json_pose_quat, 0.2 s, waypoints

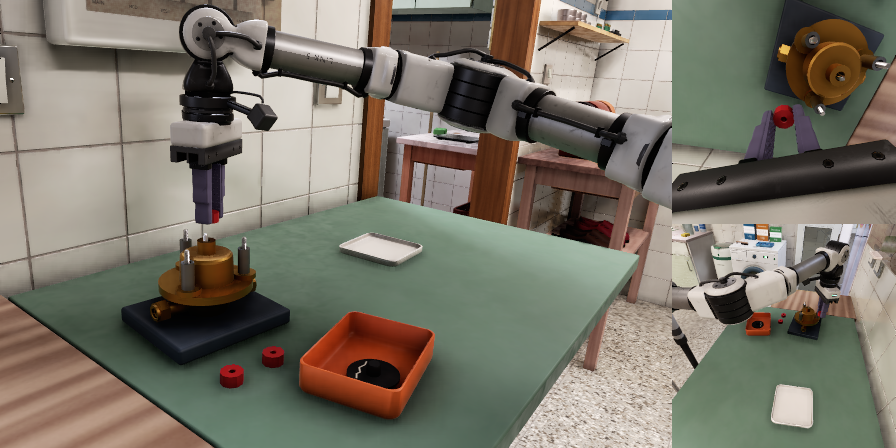R 836 152 987, 0 1 -100, -35 94 1, 23. Base. Camera 322 626 1183, 53 -80 -29, -83 -56 5
{"arm": {"position": [0.836, 0.152, 0.987], "rotation": [0.002, 0.178, -0.984, -0.003], "gripper": 0.023}, "base": [0.000, 0.000, 0.000]}

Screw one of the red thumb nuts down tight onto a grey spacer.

{"arm": {"position": [0.830, 0.198, 0.997], "rotation": [0.001, 0.234, -0.972, -0.001], "gripper": 0.000}}
